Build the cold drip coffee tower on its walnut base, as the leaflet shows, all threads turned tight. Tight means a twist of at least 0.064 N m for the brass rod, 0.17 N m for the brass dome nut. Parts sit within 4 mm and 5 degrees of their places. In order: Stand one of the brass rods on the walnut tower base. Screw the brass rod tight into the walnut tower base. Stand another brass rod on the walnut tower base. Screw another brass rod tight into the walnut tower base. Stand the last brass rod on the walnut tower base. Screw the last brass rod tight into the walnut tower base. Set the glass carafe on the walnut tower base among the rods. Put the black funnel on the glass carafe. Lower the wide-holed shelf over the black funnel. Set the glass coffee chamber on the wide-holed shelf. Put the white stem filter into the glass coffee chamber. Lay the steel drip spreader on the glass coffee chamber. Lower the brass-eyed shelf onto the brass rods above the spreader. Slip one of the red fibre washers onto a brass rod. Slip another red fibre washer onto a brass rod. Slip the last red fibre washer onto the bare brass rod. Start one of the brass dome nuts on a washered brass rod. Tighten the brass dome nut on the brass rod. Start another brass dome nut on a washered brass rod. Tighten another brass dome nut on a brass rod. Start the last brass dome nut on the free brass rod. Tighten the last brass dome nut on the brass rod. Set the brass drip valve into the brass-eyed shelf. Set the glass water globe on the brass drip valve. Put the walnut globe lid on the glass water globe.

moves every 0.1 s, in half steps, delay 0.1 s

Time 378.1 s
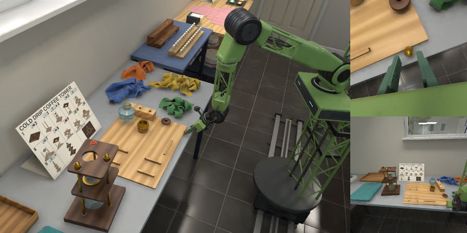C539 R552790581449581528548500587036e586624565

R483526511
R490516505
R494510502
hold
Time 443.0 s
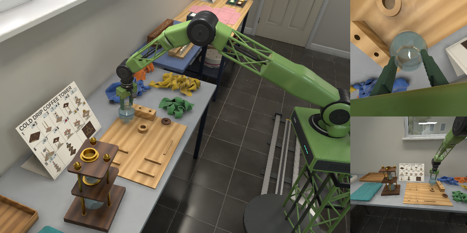C539 R462771596500600500435500424053e546632572

R496450468500496500500
R492436441500492498500
R490430421500488498500
R489428411500486500500
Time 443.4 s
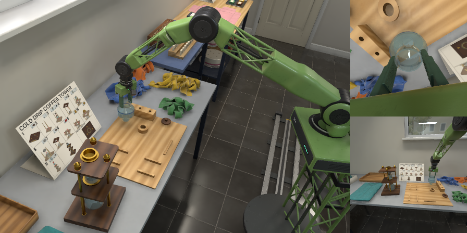C539 R461763592500600500436500423053e548625567

R487428401500486500500
R486424395500486500500
R486422393500484500500
R488422395500484500500
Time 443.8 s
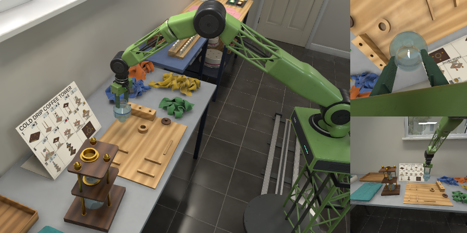C539 R458746569500600500445500416053e550613552

R488422395500484500500
R486424395500484500500
R486422395500486500500
R486424395498486500500
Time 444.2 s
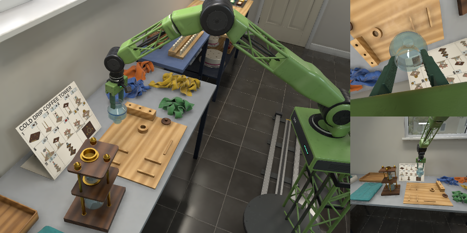C539 R456729545500600501456501410053e553604537

R486424395498484500500
R486424395500484500500
R488422395500484500500
R486424395500484500500
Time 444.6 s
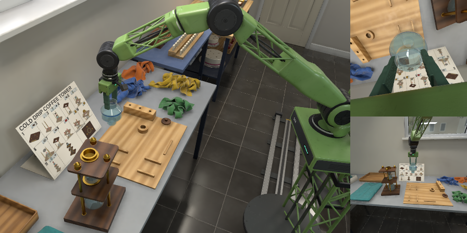C539 R453712522500600500467500406053e556597523

R486424395500486500500
R488424395500486500500
R488422395500484500500
R486424395498484500500
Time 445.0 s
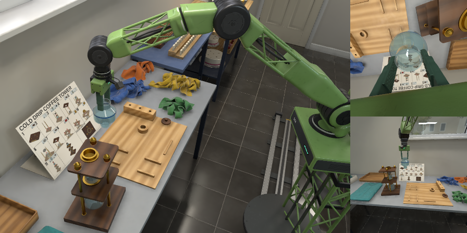C539 R450696499500600501478501403053e559595510

R486426395498484500500
R486426395500484500500
R488426393500486502500
R488438397500486502500
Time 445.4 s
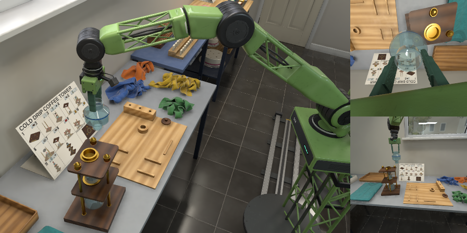C539 R447679476501600500490500401053e559597497

R488472413500486500500
R489514431500490500500
R493558457500494500500
R498580480
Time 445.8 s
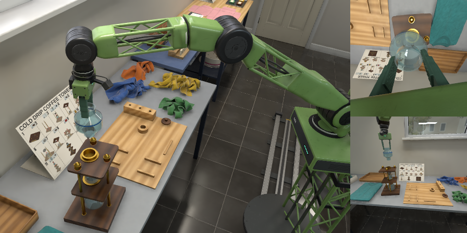C539 R444673457500600501499501400053e556606486

R498572496
R500550500
R502522500
hold
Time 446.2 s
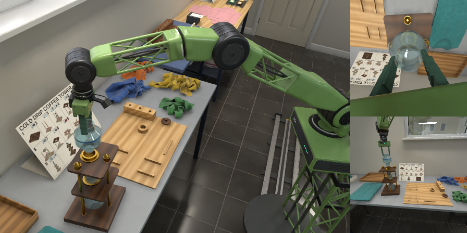C539 R444687454500600500500500400053e555609484

hold
hold
hold
R498508502498500500500
R496520502
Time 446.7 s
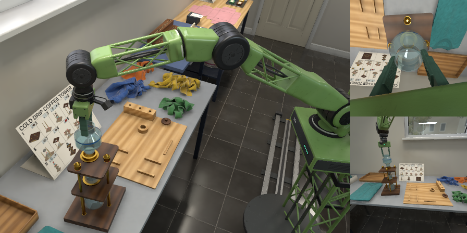C539 R444688454500600500500500400053e555609484

R498526502
R500524500
R502520500
R500528500
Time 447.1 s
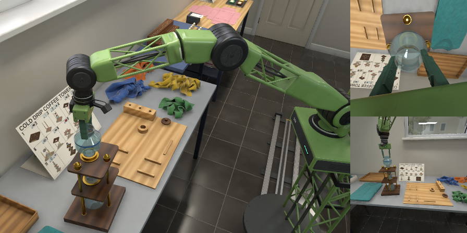C539 R444692454500600500500500400053e554610484

R498530500
R496534500
hold
hold
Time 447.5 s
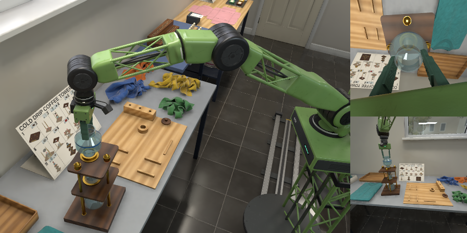C539 R444693454500600500500500400053e554611484

hold
R496512502
R496494502
R496476502
